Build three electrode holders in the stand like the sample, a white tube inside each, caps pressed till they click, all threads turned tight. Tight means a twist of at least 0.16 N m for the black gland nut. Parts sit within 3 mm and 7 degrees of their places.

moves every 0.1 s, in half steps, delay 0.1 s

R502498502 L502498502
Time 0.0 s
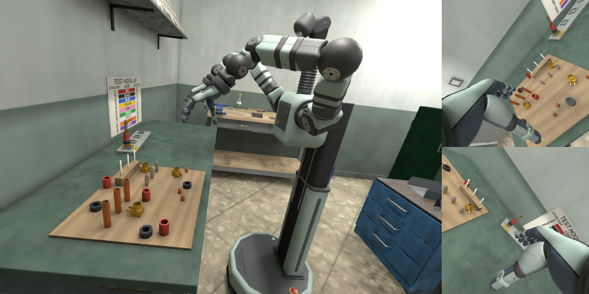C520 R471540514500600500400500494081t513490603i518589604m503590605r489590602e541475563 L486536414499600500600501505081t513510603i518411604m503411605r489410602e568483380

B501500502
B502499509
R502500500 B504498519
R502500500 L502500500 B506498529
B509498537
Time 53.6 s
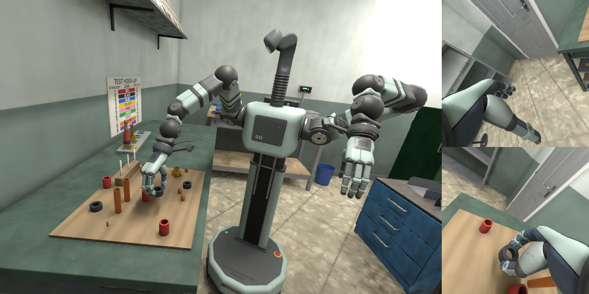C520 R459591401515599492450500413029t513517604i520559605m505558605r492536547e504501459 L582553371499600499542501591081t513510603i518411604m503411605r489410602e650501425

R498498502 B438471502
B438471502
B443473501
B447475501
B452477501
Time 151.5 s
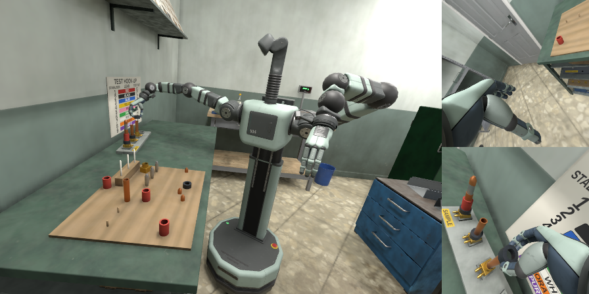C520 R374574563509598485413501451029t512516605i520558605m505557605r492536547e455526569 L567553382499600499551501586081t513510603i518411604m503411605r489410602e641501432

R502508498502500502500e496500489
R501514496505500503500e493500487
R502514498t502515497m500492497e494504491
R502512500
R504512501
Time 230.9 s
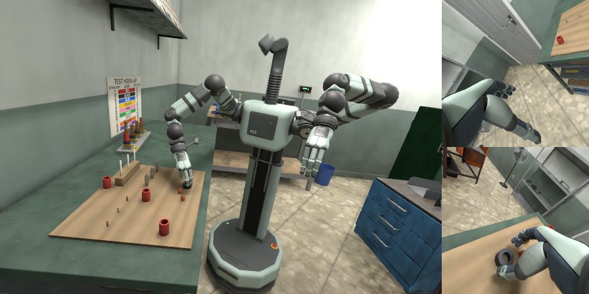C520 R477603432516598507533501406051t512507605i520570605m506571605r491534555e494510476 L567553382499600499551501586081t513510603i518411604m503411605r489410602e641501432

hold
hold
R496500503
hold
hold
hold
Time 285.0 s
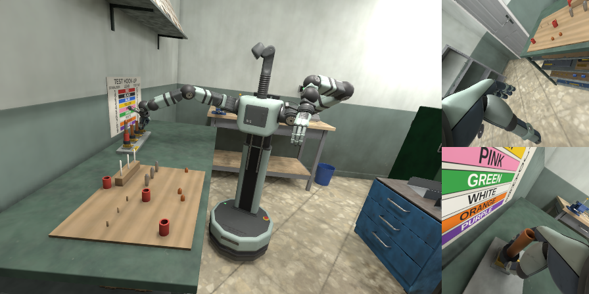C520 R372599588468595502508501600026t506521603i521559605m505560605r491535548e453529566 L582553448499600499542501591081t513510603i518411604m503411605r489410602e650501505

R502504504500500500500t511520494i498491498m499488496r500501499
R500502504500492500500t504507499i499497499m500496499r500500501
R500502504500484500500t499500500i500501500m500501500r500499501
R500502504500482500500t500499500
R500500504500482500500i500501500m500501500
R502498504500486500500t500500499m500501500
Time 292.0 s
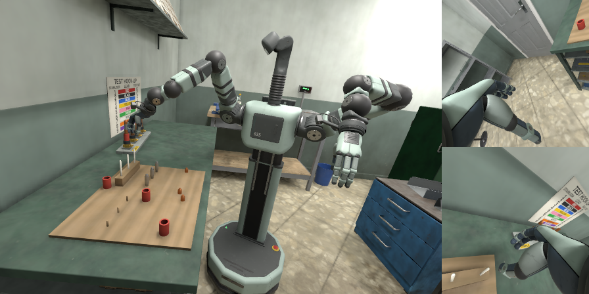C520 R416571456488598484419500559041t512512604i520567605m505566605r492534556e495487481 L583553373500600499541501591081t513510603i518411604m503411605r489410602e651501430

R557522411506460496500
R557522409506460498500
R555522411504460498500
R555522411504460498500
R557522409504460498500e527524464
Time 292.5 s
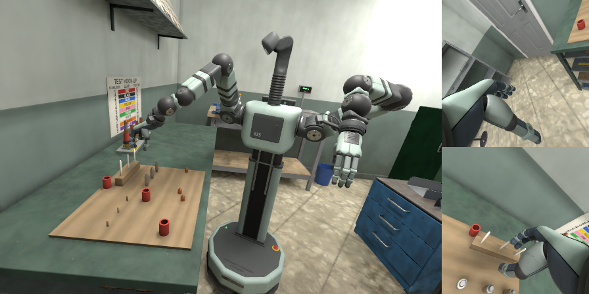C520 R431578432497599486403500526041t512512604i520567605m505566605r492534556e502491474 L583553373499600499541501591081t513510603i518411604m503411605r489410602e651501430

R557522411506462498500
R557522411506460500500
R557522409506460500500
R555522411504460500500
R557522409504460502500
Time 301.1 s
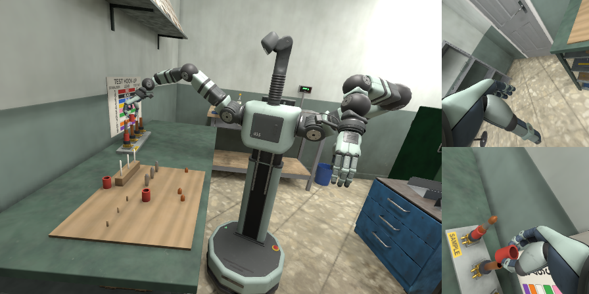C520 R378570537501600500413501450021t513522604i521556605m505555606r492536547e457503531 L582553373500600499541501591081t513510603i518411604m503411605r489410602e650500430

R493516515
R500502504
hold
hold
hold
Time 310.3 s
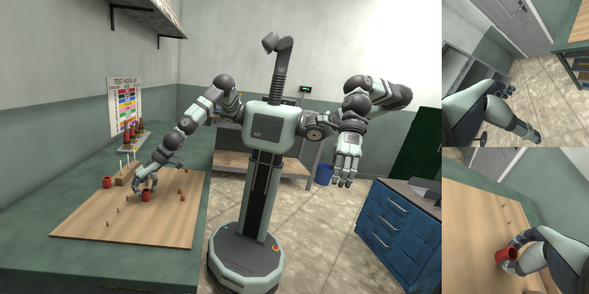C520 R445604405500600501413501451025t513520605i520557605m505558605r492534555e503509458 L583553373499600499541501591081t513510603i518411604m503411605r489410602e651500430

Rt500505500i500495500m500496500
Rt500500499i499500500m500496500
Rt500503499i499498499m500499500
Rt501508498i499496499m500499499r500500499
Rt501513497i500494498m500497498r500500497
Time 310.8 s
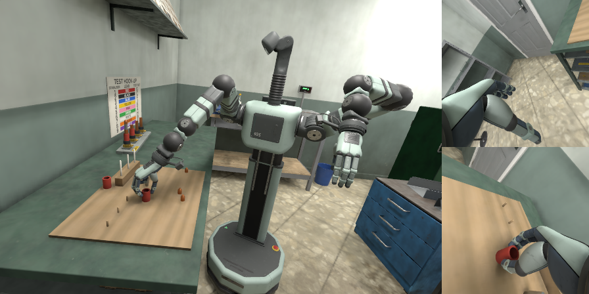C520 R445604405500600501413501451023t513521604i520556605m505556605r492534555e503510458 L583553373499600499541501591081t513510603i518411604m503411605r489410602e651500430

Rt501510498i500495499m500497499
hold
Ri499495499r500500498
Rr500500498
Rm500496499r500500498
Ri499494499r500500498
Rt501509498r500500498
Rr500501498
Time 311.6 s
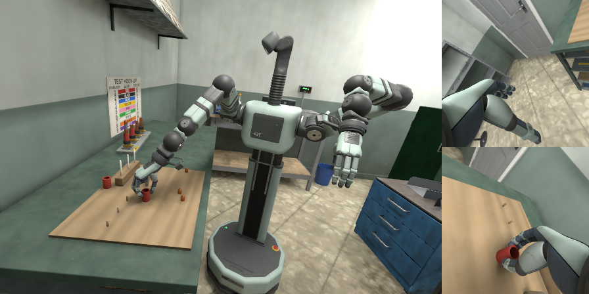C520 R445604405500600501413501451021t513522604i520556606m505556605r492534549e503510458 L583553373499600499541501591081t513510603i518411604m503411605r489410602e651500430

hold
hold
R500494502r500501499
R498484506
R493466517
R486448531
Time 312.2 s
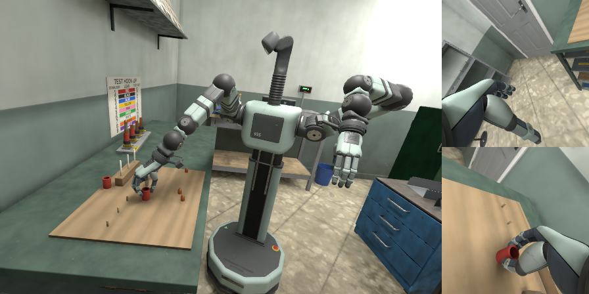C520 R444601406500600501413501451021t513522604i520556606m505556605r492535548e504507459 L583553372499600499541501591081t513510603i518411604m503411605r489410602e651500430

R476434554500502500500
R468430575500504498500
R461438589500506498500
R460454598500506500500
R456470602500506500500
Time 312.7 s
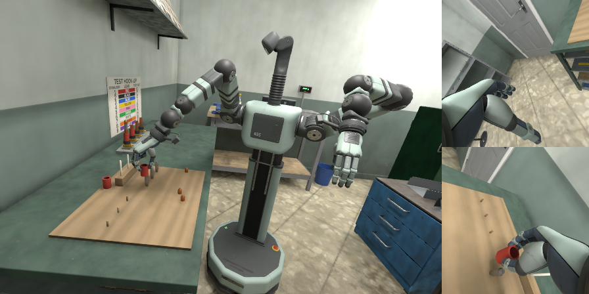C520 R435585427501600500411501454021t513522604i520556606m505556605r492535548e502493471 L583553373499600499541501591081t513510603i518411604m503411605r489410602e651501430

R454480604500508500500
R452484606500508500500t501510498i499494498m500496498r500501499
R452484608500506500500
R454484608500506500500
R454484608500508500500e469486545
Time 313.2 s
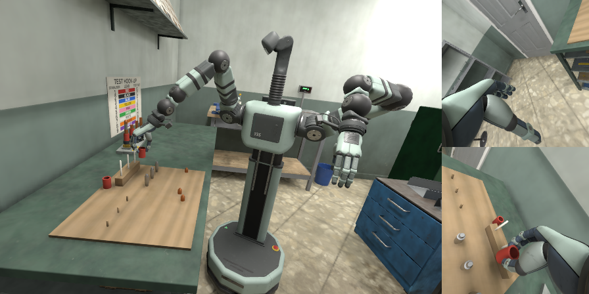C520 R424581452501600500409501459021t513522605i520555605m505556605r492536547e494485484 L583553373499600499541501591081t513510603i518411604m503411605r489410602e651501430

R454484606500508500500
R454486604502506500500
R454486606502506500500
R454484606500508500500t501512497
R456484606500508500500
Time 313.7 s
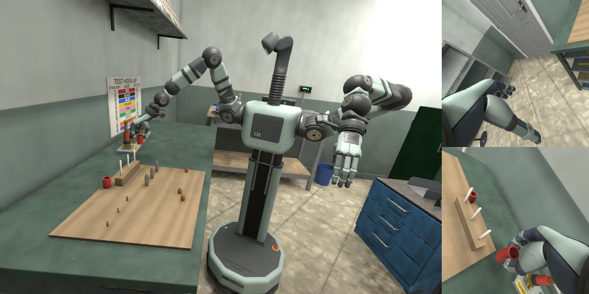C520 R412577479501600500406501465021t513522605i520555605m505556604r492536547e486482499 L583553373499600499541501591081t513510603i518411604m503411605r489410602e651501430

R456484606500506500500e471504536
R456484606500506500500i499494498m500496499e471512518
R454484606500506500500e467516515
R456486604500506500500e461520519
R456486606500508500500e463518533
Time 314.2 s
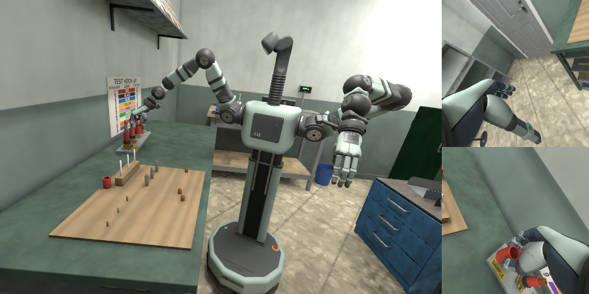C520 R398573510501600500404501471021t512522604i520555605m505556605r492536547e478485507 L582553373500600499541501591081t513510603i518411604m503411605r489410602e651501430

R456486606500508502500e459520539
R456486608500506502500e457526540
R456490606500506500500e453534538
R456492604500508500500e454538550
R456492606500508500500e454544554
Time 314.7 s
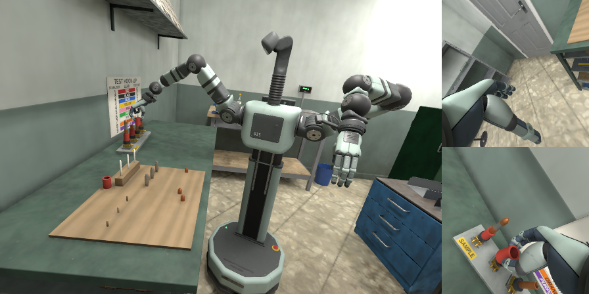C520 R387570535501600500403501477021t512522604i520555605m505556605r492536547e466492518 L582553373500600499541501591081t513510603i518411604m503411605r489410602e651501430

R458492606500506502500e454552558
R458492604500506502500e457556566
R460496598500506500500e464562573
R468508579500506500500e471560563
R480520550e479550542
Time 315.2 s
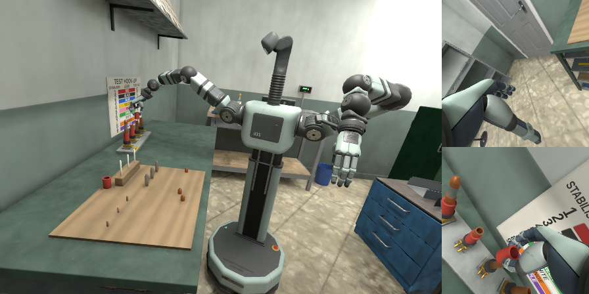C520 R376570560501600500402501483021t512522604i520555605m505556605r492536547e456507536 L582553373500600499541501591081t513510603i518411604m503411605r489410602e650501430

R490512525
hold
Rt503512497m500495498
R504498500
hold
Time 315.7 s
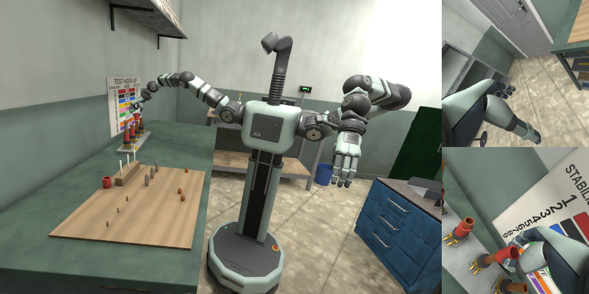C520 R375572563501600500401501483021t514522605i520556605m505556604r492536547e455510539 L583553373500600499541501591081t513510603i518411604m503411605r489410602e651501430

hold
R500502500502500502500
R500506500
R502508500
R504510500
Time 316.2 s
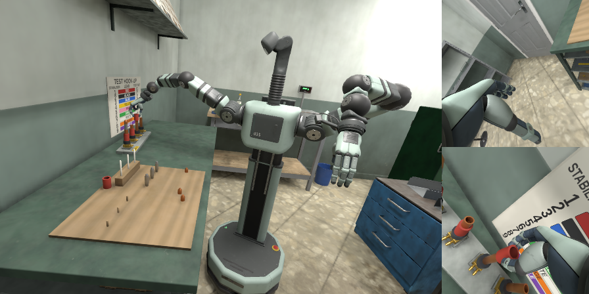C520 R374574563500600501401500483021t514522605i520556605m505556604r492536547e454511538 L582553373500600499541501591081t513510603i518411604m503411605r489410602e650501430

R502510502t500512497
R502510502
R502512502
R504514502
R502510502
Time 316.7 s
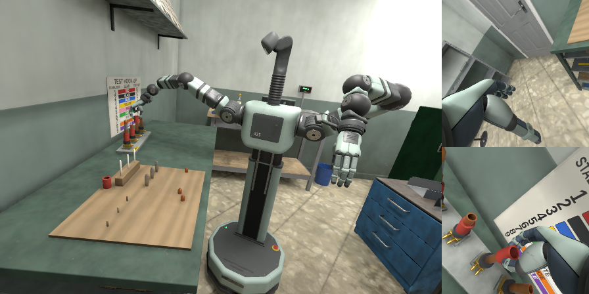C520 R374578563500600501401500483021t513522604i520555605m505556604r492536547e453512537 L582553373500600499541501591081t513510603i518411604m503411605r489410602e650501430

hold
hold
R504496500
hold
hold
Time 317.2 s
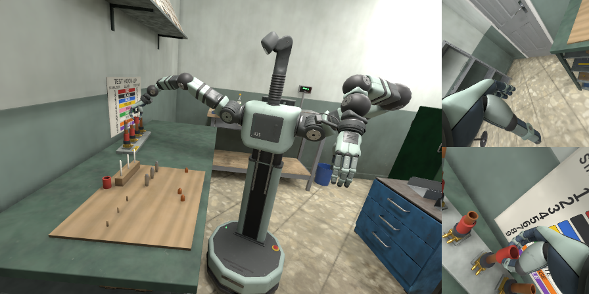C520 R374578563500600501401500483021t513522604i520555605m505556604r492536547e453512537 L582553373500600499541501591081t513510603i518411604m503411605r489410602e650501430

hold
hold
R504498502
R506498500
hold
hold
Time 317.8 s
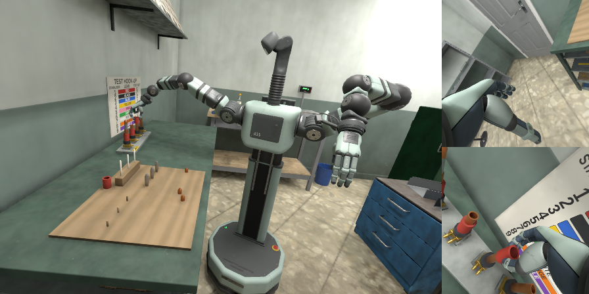C520 R375578563500600501401500483021t513522604i520555605m505556604r492536547e453512537 L582553373500600499541501591081t513510603i518411604m503411605r489410602e650501430

hold
R502510502
R502522502498500498500
R502532502
R502534502
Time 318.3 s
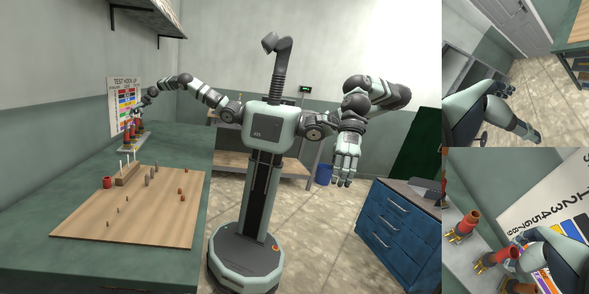C520 R374582563501600500401501483021t513522604i520555605m505556604r492536547e452514538 L582553373500600499541501591081t513510603i518411604m503411605r489410602e650501430

R502532502
R504526502
R504518502
R502514500
hold
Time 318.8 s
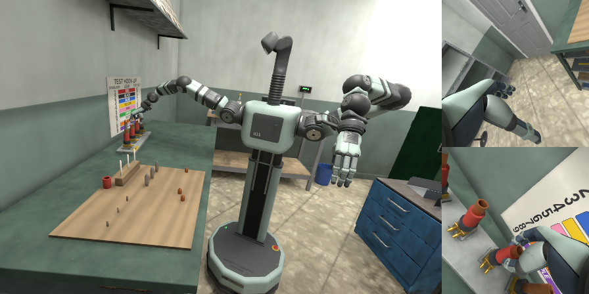C520 R375589563501600500401501483021t513522604i520555605m505556604r492536547e451517537 L582553373500600499541501591081t513510603i518411604m503411605r489410602e650501430

hold
hold
R504500502t501509498i499495499m500497499
R504504502t500503500i500498500m500499500
Rt500499500i500501500m500501500
hold
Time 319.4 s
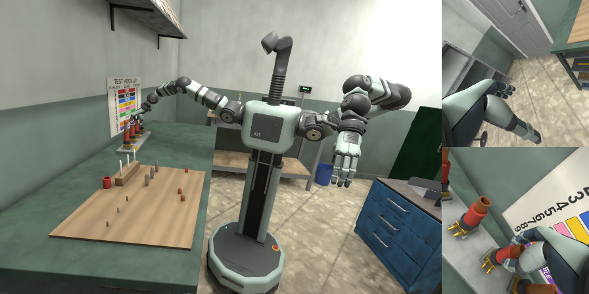C520 R375590563501600500401501483024t513521605i521557605m505557605r492536547e451518537 L582553373500600499541501591081t513510603i518411604m503411605r489410602e650501430

R502498502t500499500i500501500m500501500
R502496502i500501500m500501500
R502488502t500497500i500503500m500503500
R502474500t500493500i500507500m500507500r500499502
R504450498t500492500i500508500m500508501r500499504
R507430487i499506500r500499504
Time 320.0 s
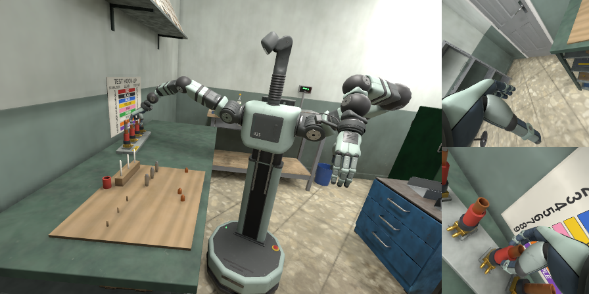C520 R375587563501600500401501483033t512516605i521562605m506562605r492536548e452515537 L582553373500600499541501591081t513510603i518411604m503411605r489410602e650501430

R512428455500504502500r500499505
R518442420500506500500m500501500r500499504
R522454398500506500500r500499504
R524462396500508500500
R524462396500508500500
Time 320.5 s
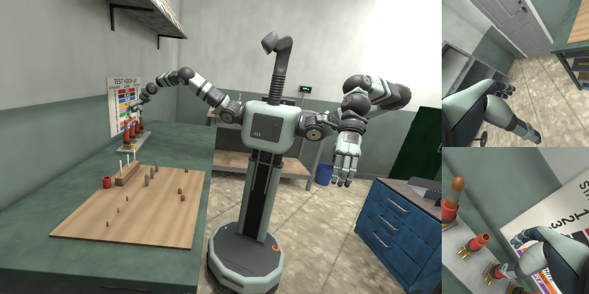C520 R378571543500600500401500488042t512512605i520566605m506567606r492534555e458502517 L582553372500600499541501591081t513510603i518411604m503411605r489410602e650501430

R524462398500508498500e537476405
R524462398500506498500
R524466394500506500500
R523476392498508500500
R525492392498508500500
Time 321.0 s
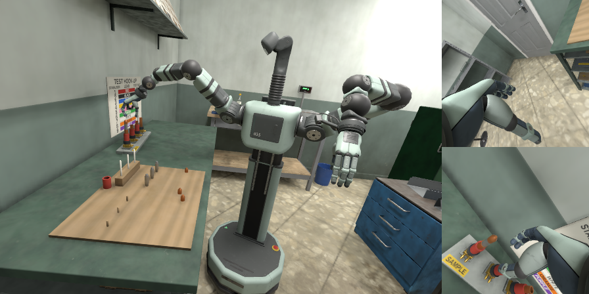C520 R384563518501600500400501494042t512512605i520566605m506567605r492534555e469497494 L582553373500600499541501591081t513510603i518411604m503411605r489410602e650501430

R525508392500508500500
R523518392500508500500
R522522394500508500500
R522522396500506500500e537528437
R523524392500506500500
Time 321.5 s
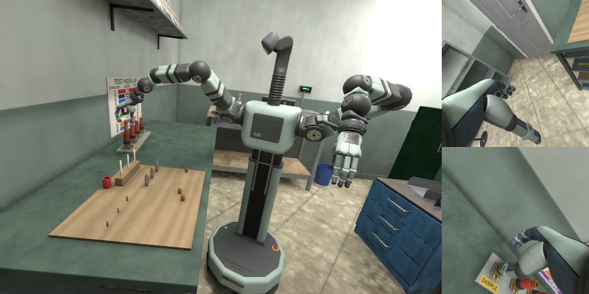C520 R389567489501600500400501502042t512512605i520566605m506567605r492534555e480500476 L583553373500600499541501591081t513510603i518411604m503411605r489410602e651501430

R523524392500508500500
R524522394500508500500
R524522396500508500500
R522522396498508500500
R522524394498506500500
